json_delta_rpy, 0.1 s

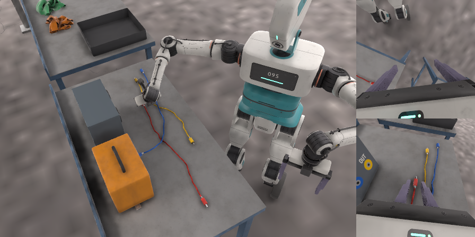R 308 -627 916, -37 -56 -74, -83 55 0, 36. L 516 242 1041, 0 0 -100, 0 100 0, 128. Base. Camera 1212 156 2093, -56 -35 -75, -48 88 -5

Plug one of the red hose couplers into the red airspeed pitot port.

{"right": {"position": {"x": -2.4, "y": -4.0, "z": -10.2}}}
